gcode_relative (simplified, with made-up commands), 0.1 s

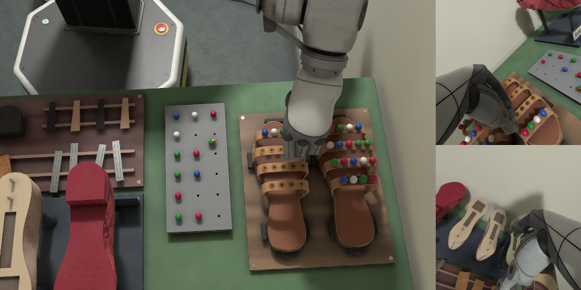R 630 55 301, 0 0 -100, 100 0 0, 104, tips 9 -10 133, 25 112 135, 7 113 135, -11 113 131. L 551 566 82, 7 -1 -100, -99 12 -7, 0, tips 18 -39 122, 19 -60 124, 7 -47 73, -11 -45 65. Base. Camera 862 483 839, -37 -5 -93, -9 100 -2

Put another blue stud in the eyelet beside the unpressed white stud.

T2 G91 G1 X-0.2 Y-0.4 Z-4.7
